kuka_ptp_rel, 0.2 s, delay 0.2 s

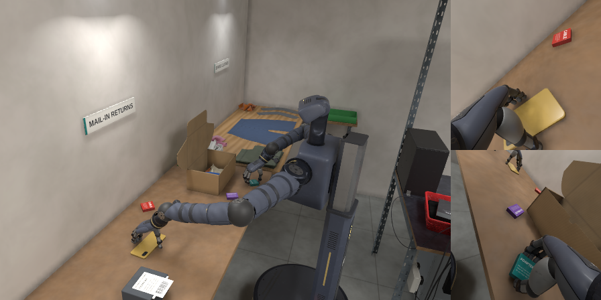R joints 74 59 -92 135 52 -51 35, 397 -111 815, 1 2 -100, 65 76 2, 45, tips 15 13 124, 21 73 126, 4 73 125, -12 73 121, -28 69 109. L joints 108 84 -126 81 90 -35 8, 527 590 816, 2 1 -100, -99 -14 -2, 92, tips 15 7 124, 21 -100 126, 4 -100 125, -13 -101 122, -27 -99 105. Torso joints 594. Base. Camera -299 1369 1742, 47 -78 -41, -85 -52 3

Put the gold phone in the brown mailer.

R: PTP_REL {A1 0.00, A2 0.02, A3 0.01, A4 0.05, A5 -0.03, A6 -0.01, A7 0.03}
R: GRIP(30.0)
R: SET_thumb({thumb_x -1.5, thumb_y 0.7, thumb_z -0.7})
R: SET_ring({ring_x -0.7, ring_y -1.8, ring_z 0.2})
L: PTP_REL {A1 0.04, A2 0.05, A3 0.00, A4 0.06, A5 -0.05, A6 -0.02, A7 0.02}
L: GRIP(92.2)
